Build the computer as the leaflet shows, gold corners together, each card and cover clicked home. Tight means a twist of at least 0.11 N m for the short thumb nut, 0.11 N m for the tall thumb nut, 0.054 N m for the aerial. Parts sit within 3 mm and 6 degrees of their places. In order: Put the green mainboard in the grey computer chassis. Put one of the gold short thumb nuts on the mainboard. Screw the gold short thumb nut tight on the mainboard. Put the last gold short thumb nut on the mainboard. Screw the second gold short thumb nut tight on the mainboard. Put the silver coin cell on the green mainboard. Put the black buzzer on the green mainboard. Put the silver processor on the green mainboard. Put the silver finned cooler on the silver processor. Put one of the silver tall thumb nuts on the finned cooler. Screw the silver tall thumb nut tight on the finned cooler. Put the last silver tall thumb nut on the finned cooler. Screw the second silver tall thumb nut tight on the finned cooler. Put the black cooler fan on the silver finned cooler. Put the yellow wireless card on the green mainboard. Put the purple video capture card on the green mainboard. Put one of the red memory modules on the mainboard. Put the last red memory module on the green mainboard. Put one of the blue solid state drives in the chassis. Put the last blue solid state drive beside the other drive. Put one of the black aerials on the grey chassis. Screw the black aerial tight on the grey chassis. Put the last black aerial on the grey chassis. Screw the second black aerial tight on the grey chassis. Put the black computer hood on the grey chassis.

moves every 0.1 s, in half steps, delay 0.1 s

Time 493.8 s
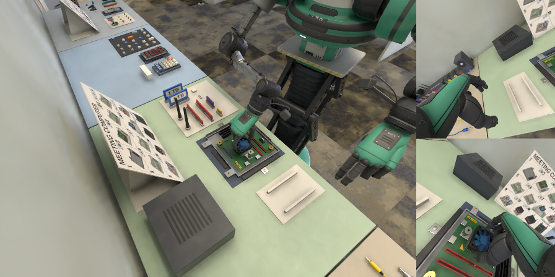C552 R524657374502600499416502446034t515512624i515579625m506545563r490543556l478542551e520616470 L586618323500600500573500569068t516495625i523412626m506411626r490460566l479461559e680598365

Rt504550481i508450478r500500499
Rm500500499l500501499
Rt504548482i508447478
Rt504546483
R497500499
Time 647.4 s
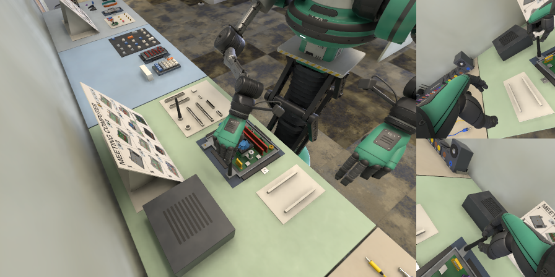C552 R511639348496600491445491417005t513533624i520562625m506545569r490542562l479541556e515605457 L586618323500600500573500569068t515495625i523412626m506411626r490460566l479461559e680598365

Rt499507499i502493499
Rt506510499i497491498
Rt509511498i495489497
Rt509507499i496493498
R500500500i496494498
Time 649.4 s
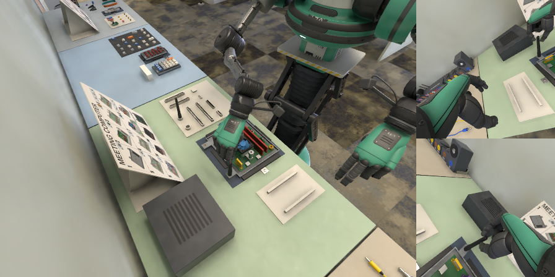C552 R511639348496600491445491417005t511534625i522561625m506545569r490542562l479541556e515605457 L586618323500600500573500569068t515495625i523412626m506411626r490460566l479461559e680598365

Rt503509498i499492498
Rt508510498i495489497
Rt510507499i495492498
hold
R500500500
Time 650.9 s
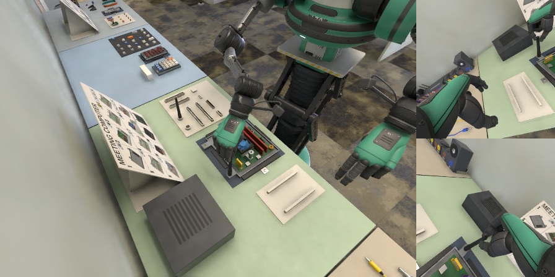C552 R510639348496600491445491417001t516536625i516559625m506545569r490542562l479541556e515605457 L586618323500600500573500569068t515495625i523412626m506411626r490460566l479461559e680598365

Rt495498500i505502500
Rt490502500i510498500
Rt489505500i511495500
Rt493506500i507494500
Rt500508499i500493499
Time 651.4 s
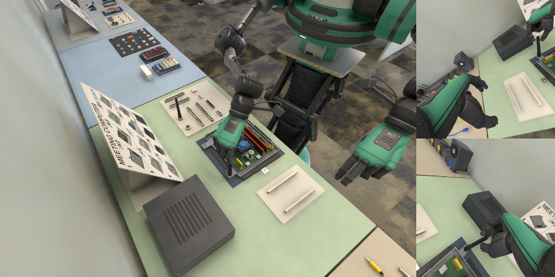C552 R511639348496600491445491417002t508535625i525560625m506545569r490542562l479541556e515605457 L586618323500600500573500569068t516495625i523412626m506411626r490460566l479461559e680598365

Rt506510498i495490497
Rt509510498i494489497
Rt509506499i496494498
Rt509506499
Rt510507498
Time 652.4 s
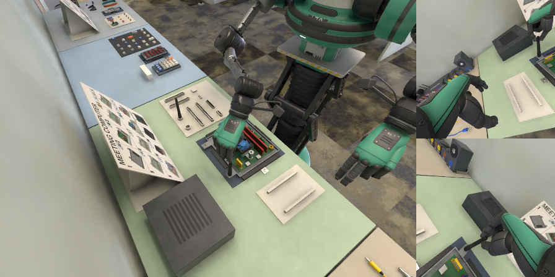C552 R511639348496600491445491417000t510539624i520556625m506545569r490542562l479541556e515605457 L586618323500600500573500569068t516495625i523412626m506411626r490460566l479461559e680598365

hold
Rt508499500i498503500
Rt508495500i498506500
Ri498506500
Rt499497500i502504500
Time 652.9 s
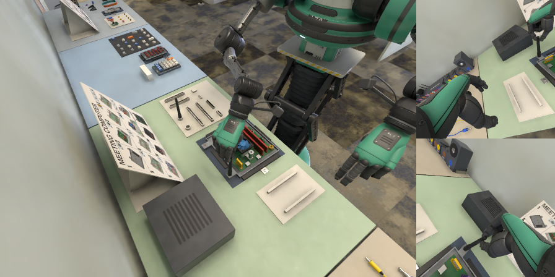C552 R510640348496600491445491417001t515536624i516559625m506545569r490542562l479541556e515605457 L585618323500600500573500569068t515495625i523412626m506411626r490460566l479461559e680598365

Rt492500500i508500500
Rt488504500i511496500
Rt490506500i509495500
Rt497507500i503493500
Rt504509499i497491498
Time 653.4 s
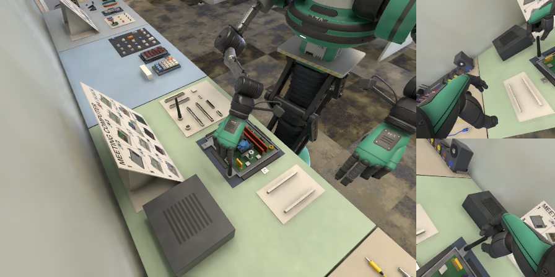C552 R511639348496600491445491417001t506536624i526559625m506545569r490542562l479541556e515605457 L586618323500600500573500569068t515495625i523412626m506411626r490460566l479461559e680598365

Rt509511498i494489497
Rt510507499i496493498
Ri497494498
Ri497494497
Rt510507498i497493497
Rt511508497i497493496
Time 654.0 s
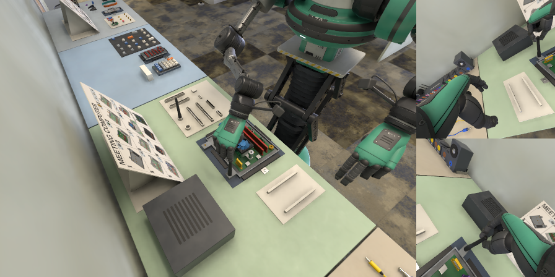C552 R511639348497600491445491417000t508541624i522555625m506545569r490542562l479541556e515605457 L586618323500600500573500569068t516495625i523412626m506411626r490460566l479461559e680598365

Ri497492497
Rt512509497i497492497
Rt512509497i497491497
hold
Rt509498501i498502500
Rt507494500i499505500
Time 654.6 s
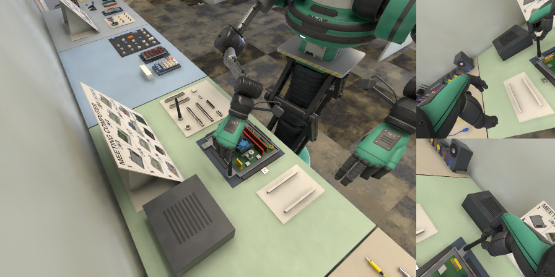C552 R510640348496600491444491417000t511540624i517556625m506545569r490542562l479541556e515605457 L585618323500600500573500569068t515495625i523412626m506411626r490460566l479461559e680598365

Rt506493500i499507500
Rt502495500i501505500
Rt494499500i505502500
Rt489503500i510498500
Rt489505500i510495500
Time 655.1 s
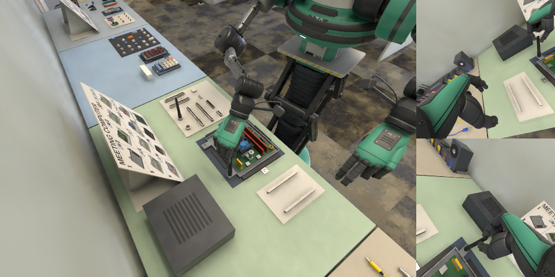C552 R511639348496600491445491417006t516533624i518562625m506545569r490542562l479541556e516605457 L586618323500600500573500569068t515495625i523412626m506411626r490460566l479461559e680598365

Rt494506500i505494500
Rt501508500i499492499
Rt507511498i495489497
Rt509511498i495489497
Rt510506499i497494498
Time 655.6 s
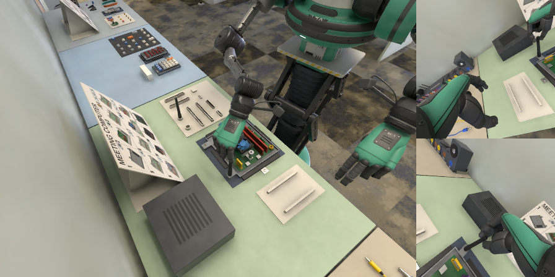C552 R511639348496600491445491417000t507541624i525554625m506545569r490542562l479541556e515605457 L586618323500600500573500569068t516495625i523412626m506411626r490460566l479461559e680598365

Ri497494497
Rt510506498
Rt510507497i497493496
Rt511508497i497492497
Rt511508497i496492497
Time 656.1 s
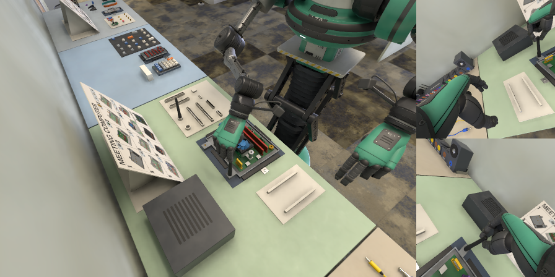C552 R511639348496600491445491417000t508541624i522555625m506545569r490542562l479541556e515605457 L586618323500600500573500569068t515495625i523412626m506411626r490460566l479461559e680598365

Rt512509497
hold
hold
Rt506505498i500494497
Rt505497500i499502500
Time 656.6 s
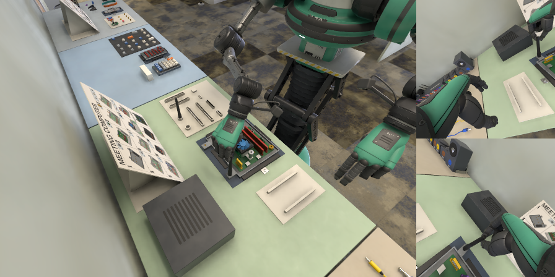C552 R509640348496600491444491417000t513541623i517555625m506545569r490542562l479541556e515605457 L585618323500600500573500569068t515495625i523412626m506411626r490460566l479461559e680598365

Rt505492501i498507501
Ri499507501
hold
Rt500499500i501502500
hold
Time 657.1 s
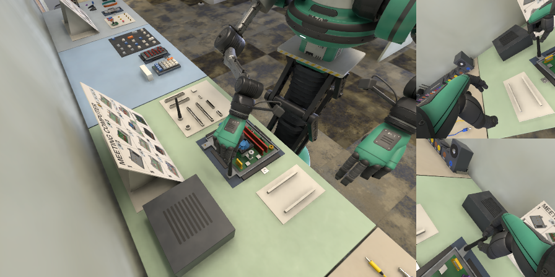C552 R511639348496600491445491417006t518533624i516562625m506545569r490542562l479541556e515605457 L586618323500600500573500569068t515495625i523412626m506411626r490460566l479461559e680598365

Rt500499500i499500500
Rt499499500m500499503r500499501l500500501
Rt498499500i499499500m500499504r500498504l500498503
Rm500500502
R500500500t499497500i500501500m500500502r500500502l501499503
Rr500500501
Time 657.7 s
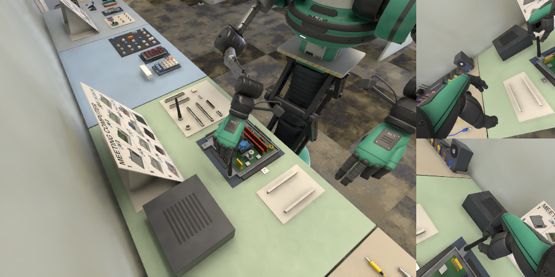C552 R511639348496600491445491417007t515532624i515562625m507545572r490540566l479539559e515605457 L586618323500600500573500569068t515495625i523412626m506411626r490460566l479461559e680598365

R500502500
Rm500499501
hold
R500500500
R500502500
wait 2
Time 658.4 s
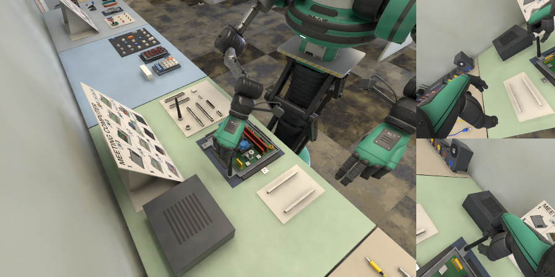C552 R510640348496600491445491417009t515530624i515563625m507544574r491540566l479539560e516605457 L586618323500600500573500569068t516495625i523412626m506411626r490460566l479461559e680598365

hold
R500502500
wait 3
R500502500
hold
hold
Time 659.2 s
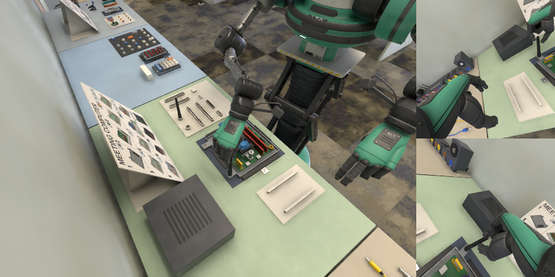C552 R510641347496600491445491417009t515530624i515563625m507544574r491540566l479539560e516605457 L586618323500600500573500569068t515495625i523412626m506411626r490460566l479461559e680598365

hold
R501498502
R501496502
R498494501
R500494500
R500496500
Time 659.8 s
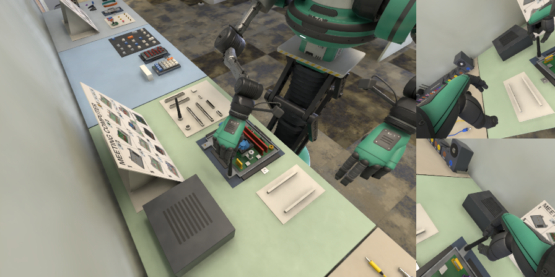C552 R510640348496600491445491417009t515530624i515563625m507544574r491540566l479539560e516605457 L586618323500600500573500569068t515495625i523412626m506411626r490460566l479461559e680598365

R500496500
hold
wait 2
Rt500505500i501495500
hold
Ri501495500
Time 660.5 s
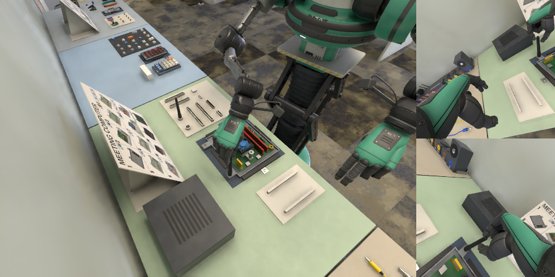C552 R510640348496600491445491417008t515530624i516563626m507543574r491540566l479539560e516605457 L586618323500600500573500569068t515495625i523412626m506411626r490460566l479461559e680598365

Rt500504500i500495500
Rt500504500i500495500
Rt499500500i500498500
Rt500504498i501494497m500500499r500500499l500500499
R501500502t501509497i502490496m500500497r500500497l500500497
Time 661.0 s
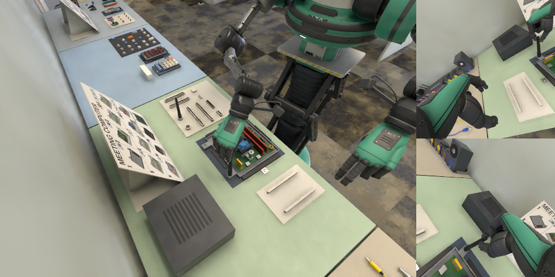C552 R510639348496600491445491417001t515535625i516557626m507543574r491540566l479539560e516605457 L586618323500600500573500569068t516495625i523412626m506411626r490460566l479461559e680598365

Rt501512496i502487495
Rm500500497r500500497l501500497
Rt501512496m500500497r500500497l501500497
Rm500500497
Rm500500497r499500497l500500498
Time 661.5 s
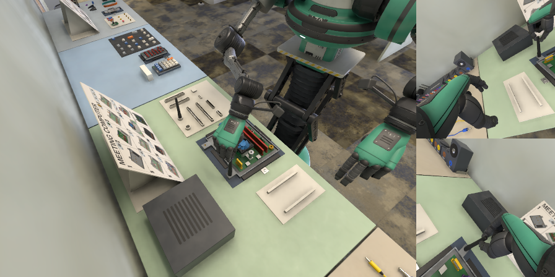C552 R510640348496600491445491417000t515536624i516556625m507544570r491540562l479539556e516605457 L585618323500600500573500569068t515495625i523412626m506411626r490460566l479461559e680598365

Rm500500497r499500497l500500498
hold
Rm500500497r500501498l500501498
hold
hold
Rm500501498r500501499l500501499
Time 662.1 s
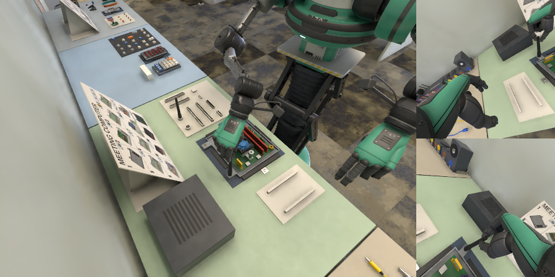C552 R510640348496600491445491417000t515536624i516556625m507544565r490540558l479540552e516605457 L585618323500600500573500569068t515495625i523412626m506411626r490460566l479461559e680598365

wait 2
R500498500500508500500r500501499l500501499
R500498500499520498500
R500498500498528496500
R500498500498532496500r499502499
R500498500499532498500
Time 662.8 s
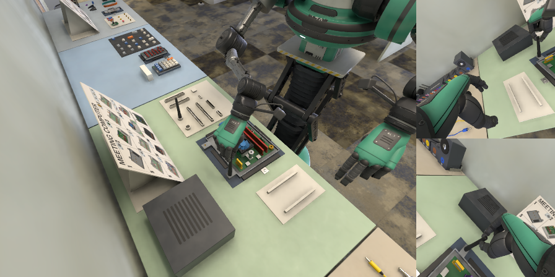C552 R510640348497600491435491424000t514536624i516556625m507545563r490542556l478542551e518606455 L586618323500600500573500569068t516495625i523412626m506411626r490460566l479461559e680598365

R501498502499532498500
R501498502499532498500
R500498500499532498500
R498498501499532498500t505512497
R501498502500488500500
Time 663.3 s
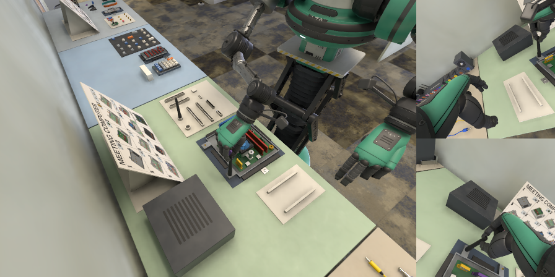C552 R511640348497600491416492446000t513536624i516556625m507545563r490543555l478542551e523606450 L586618323500600500573500569068t515495625i523412626m506411626r490460566l479461559e680598365

hold
hold
hold
hold
Rt503506498i501494498
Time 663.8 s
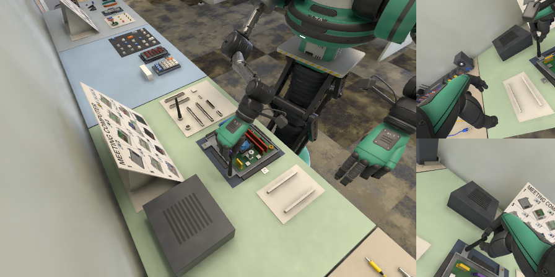C552 R510640348497600491419492442000t514536624i516556625m507545563r490543555l478542551e522606451 L585618323500600500573500569068t516495625i523412626m506411626r490460566l479461559e680598365

Rt501500500i500499500
Rt500499500i500501500
Rt500498500i500501500
Rt500498500i500502500
Rt500497500i499502500
Rt500498500i499502499
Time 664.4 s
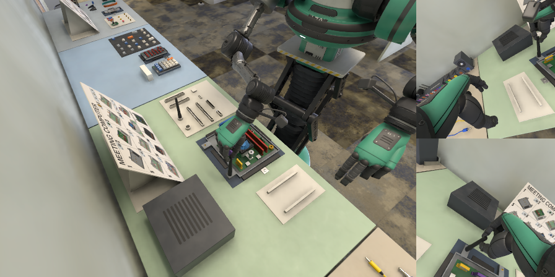C552 R511640348497600491419492442003t513534624i516558626m507545563r490543555l478542551e522606451 L585618323500600500573500569068t515495625i523412626m506411626r490460566l479461559e680598365

Rm500500501r500499501l500500501
Rt501500500i500502500m500498504r500498504l500498504
Rm500497505l500499503
Rt502500500m499500505r500498506l501499504
Rt501500500m499500504r500500504
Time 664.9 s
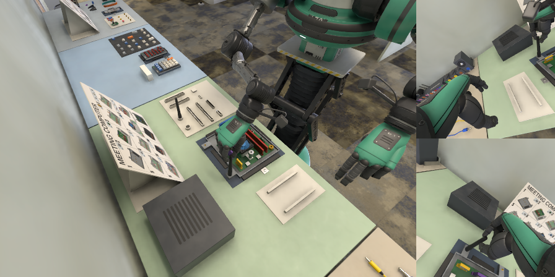C552 R511640348497600491419492442005t514532624i516561625m507543566r490541559l478541554e522606451 L586618323500600500573500569068t516495625i523412626m506411626r490460566l479461559e680598365

Rm500500504r500500502l501498504
Rm500499504r500500502
Rm500500502r500500502l501499503
Rm500501502r500500502
R500500500500498500500r500500502
R500500500500496500500m500501502l500500501
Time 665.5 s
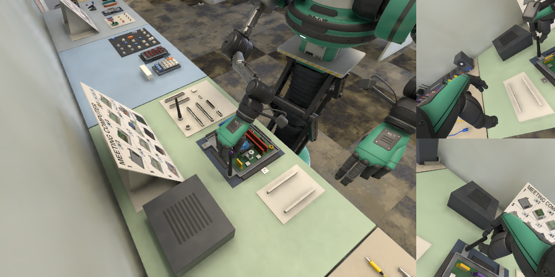C552 R511640348497600491419492442005t515532624i516561625m506543573r490541564l479539559e522606451 L586618323500600500573500569068t515495625i523412626m506411626r490460566l479461559e680598365

hold
R498498501
hold
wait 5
Rt500505500i500495500
R500500500
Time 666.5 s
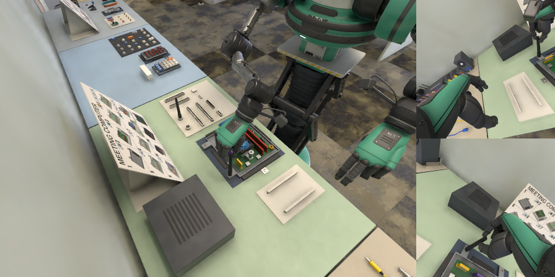C552 R510639348497600491420492441005t515532624i516561625m506544574r490541566l479539560e522606452 L586618323500600500573500569068t515495625i523412626m506411626r490460566l479461559e680598365

Rt500505500i500494500
Rt500499500i501494500
Rt501504499i501496499m500500499
Rt501509497i501492496m500500497r500500498l500501498
Rt501514495i502488494r500500497l501500497
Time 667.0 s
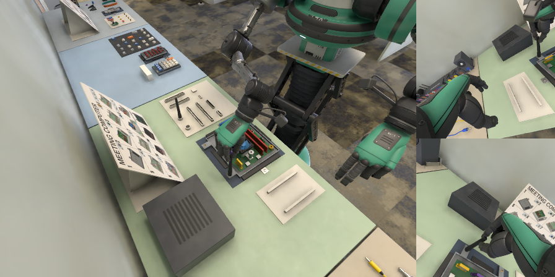C552 R510639348497600491420492441001t515534625i516556626m506544574r490541566l479539560e522606452 L586618323500600500573500569068t515495625i523412626m506411626r490460566l479461559e680598365

Rm500500497l501501497
Rt501513496m500500497r500500497l501501497
Ri502488496m500500497r500500497
Rm500500497l500500498
Rm500500497r500501497l500500498
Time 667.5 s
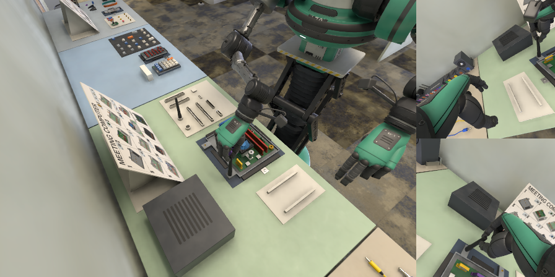C552 R510640348497600491420492441000t515536624i516556625m506544570r490541561l479540556e522606452 L586618323500600500573500569068t515495625i523412626m506411626r490460566l479461559e680598365

hold
Rm500500497r500501497l500501498
hold
Rm500500497r500501498l500501498
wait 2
Rm500501499r500501499
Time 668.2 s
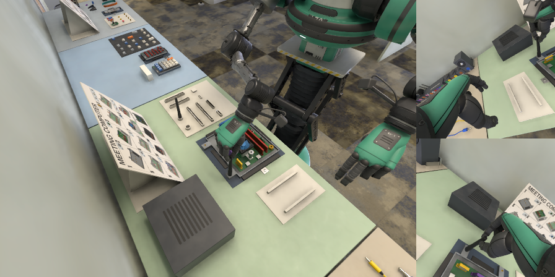C552 R510640348497600491420492441000t515536624i516556625m507544564r490542556l478541551e522606452 L586618323500600500573500569068t516495625i523412626m506411626r490460566l479461559e680598365

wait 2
R500500500500504500500
R500500500500512500500
R500498500499518498500
R500498500499520498500
R500500500499520498500
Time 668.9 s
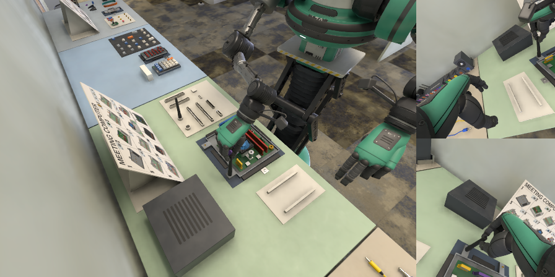C552 R510640348497600491415493448000t514536624i516556625m507545563r490543556l478541551e523606450 L586618323500600500573500569068t516495625i523412626m506411626r490460566l479461559e680598365

R500498500499518498500
R500498500499518498500
R500498500500520500500t504513496
R500498500500520500500
R500498500500516500500
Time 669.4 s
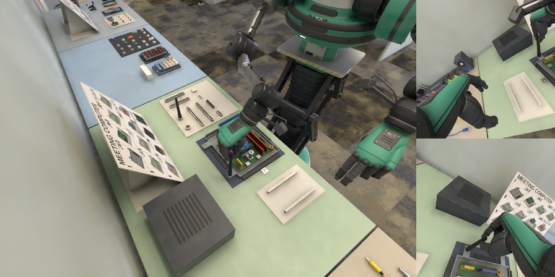C552 R510640348497600491407494464000t513536624i516556625m507545563r490543556l478541551e527606447 L586618323500600500573500569068t516495625i523412626m506411626r490460566l479461559e680598365

R500498500499512498500
R498498501499508498500
R498498501500506500500
R500498500500506500500
R500498500500508500500
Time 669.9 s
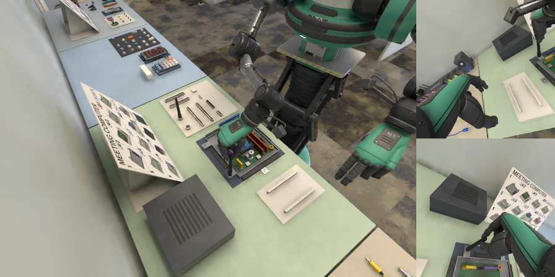C552 R510640348497600491404494472000t513536624i516555625m507545563r490543556l478541551e529605445 L586618323500600500573500569068t515495625i523412626m506411626r490460566l479461559e680598365

R500498500500508500500
R500498500500506500500t506513496
R500498500499506498500
R500500500500498500500
hold
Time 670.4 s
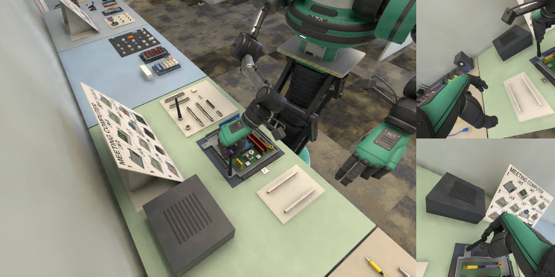C552 R510640348497600491403495478000t513536624i516555625m507545563r490543556l478541551e530605443 L586618323500600500573500569068t515495625i523412626m506411626r490460566l479461559e680598365

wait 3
Rt504507498i501494498
Rt501500500i500499500
Rt500499500i500501500
Rt500499500i500502500
Rt501498500i500502500
Rt501498500i500503500
Rt501497500
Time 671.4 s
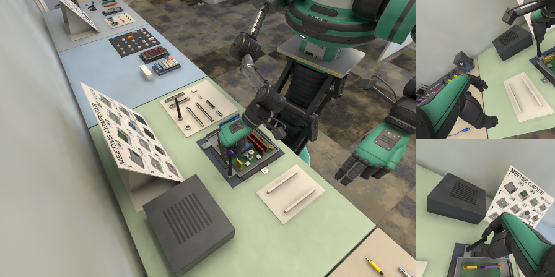C552 R510640348497600491403495476003t513533624i516558626m507545563r490543556l478541551e530605443 L586618323500600500573500569068t515495625i523412626m506411626r490460566l479461559e680598365

Rt500499500i499503500m500500502r500499502l500500501
Rt501500500m500498504r500497503
Rm500497505r500498506l501498505
Rt502501500m500500505r500500504l500499503
Rm500500504r500500503l501498504
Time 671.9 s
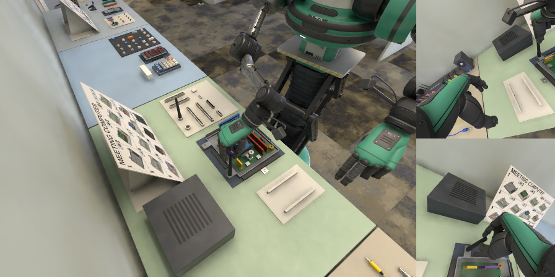C552 R510640348497600491403495476005t514532624i515561626m507543567r490541561l478540554e530605443 L586618323500600500573500569068t515495625i523412626m506411626r490460566l479461559e680598365

Rt501500500r500500502l501498503
Rm500500502l501499503
Rm499500502r500500502
Rt500505500i501494500m499500504r500499503l500501502
hold
Rt500505500i501494500
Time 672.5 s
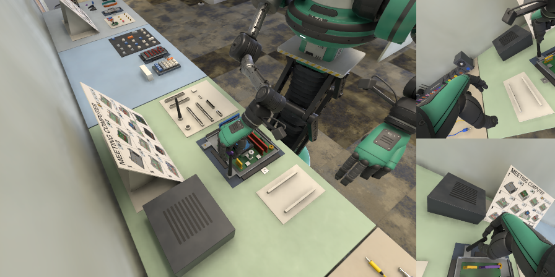C552 R510640348497600491403495476004t515533624i516560626m506543572r490540565l479539559e530605443 L586618323500600500573500569068t515495625i523412626m506411626r490460566l479461559e680598365

Rt500499500i500495500
Rt501505498i501495498m500500499
Rt501510497i501491496m500500497r500500498l500500498
Rt501513496i502490495r500500497l501500497
Rm501500497
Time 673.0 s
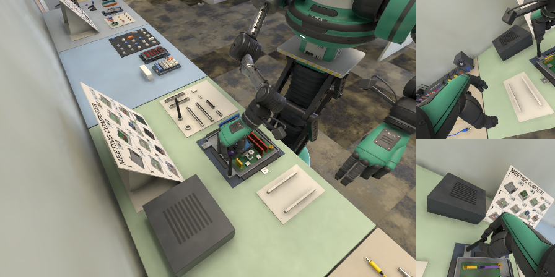C552 R510640348497600491403495476000t515534625i516556626m506543573r490540566l479539559e530605443 L585618323500600500573500569068t515495625i523412626m506411626r490460566l479461559e680598365

Ri502490497m501500497r500500497l501500497
Rt501511497m500500497r500500497
Rm500500497l500500498
Rm500500497r500500497l500500498
hold
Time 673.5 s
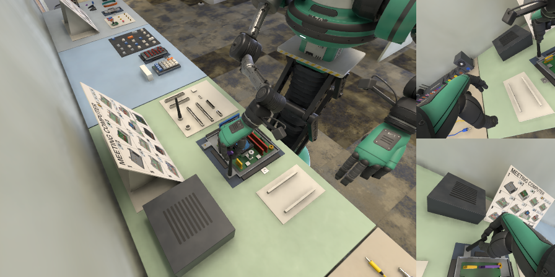C552 R511640348497600491403495476000t515535624i517556626m506543569r491540561l479539555e530605443 L586618323500600500573500569068t516495625i523412626m506411626r490460566l479461559e680598365

Rm500500497r500501497l500501498
hold
hold
Rm500501498r499501499l500501499
hold
hold
Rm500501499r500501499l500501499
hold
hold
Rr500502499
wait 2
Rt501505498i501495498m500500501r500499501l500500501
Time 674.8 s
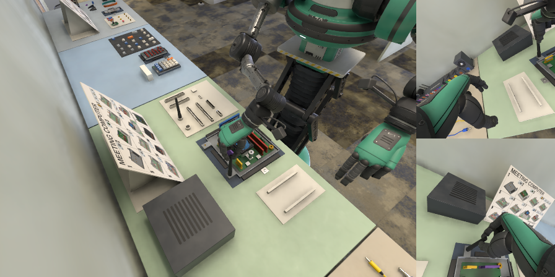C552 R511640348497600491403495476000t515535624i517556626m507545563r490543556l478542551e530605443 L586618323500600500573500569068t515495625i523412626m506411626r490460566l479461559e680598365

Rt500496500i501504500m500500502r500498502l500499502
Rt498496500m500500503r500498503
Rt495498500i505503500r500499503l501499502
Rt491502500i507499500m500500502
Rt491505500i509496500m500500502r500500502l501500502
Rt494506500i505494500
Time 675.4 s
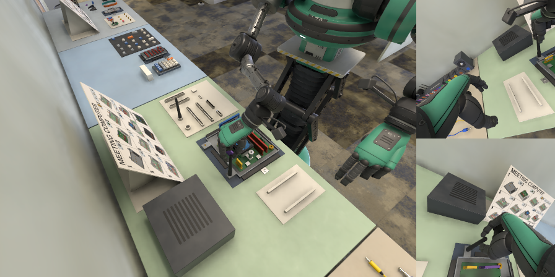C552 R510640348497600491403495476005t510532624i522559626m507545566r490541559l479541554e530605443 L586618323500600500573500569068t515495625i523412626m506411626r490460566l479461559e680598365

Rt500507500i500493499m500500502
Rt507509499i496490498r500500501
Rt510510499i495489497
Rt510505499i496493498l500500501
Rt509505499
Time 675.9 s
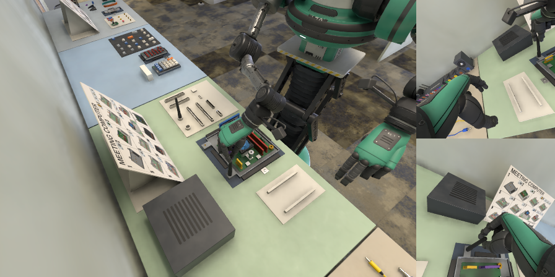C552 R510640348497600491403495476000t507540625i525551626m507545569r490541561l479541555e530605443 L586618323500600500573500569068t516495625i523412626m506411626r490460566l479461559e680598365

Rt509505498i496494497
Rt510507498m500500501
Ri497493496r500500501
Rt511508497i497492496
Rt512508497
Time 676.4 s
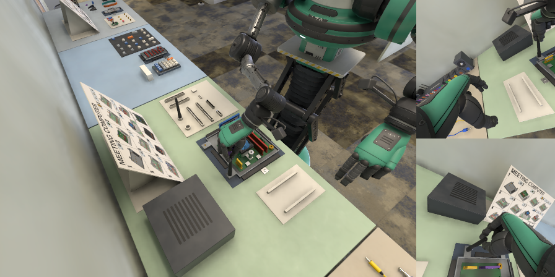C552 R510640347497600491403495476000t507539624i521552626m507545569r490541562l479541556e530605443 L586618323500600500573500569068t515495625i523412626m506411626r490460566l479461559e680598365

Rt513509497
Ri499491497
Rt510497501i497504501
Rt510494501i498506500
Rt507493501i499506500
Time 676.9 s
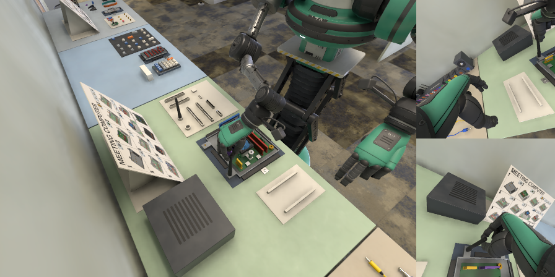C552 R510640348497600491403495476000t510537624i516554626m507545569r490541562l479541556e530605444 L585618323500600500573500569068t515495625i523412626m506411626r490460566l479461559e680598365

Rt500496500i502504500
Rt493500500i507501500
Rt489504500i510497500
Rt490506500i509495500
Rt497507500i504493500
